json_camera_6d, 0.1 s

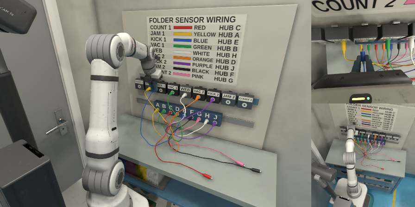R -7 -82 1090, 18 71 68, 89 18 -42, 13. Base. Camera 671, -3 -90 -43
{"arm": {"position": [-0.007, -0.082, 1.090], "rotation": [0.421, -0.679, 0.601, 0.889, 0.178, -0.421], "gripper": 0.013}, "base": [0.000, 0.000, 0.000]}

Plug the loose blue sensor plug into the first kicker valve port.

{"arm": {"position": [0.004, -0.072, 1.101], "rotation": [0.454, -0.671, 0.586, 0.868, 0.187, -0.460], "gripper": 0.000}, "base": [0.000, 0.000, 0.000]}
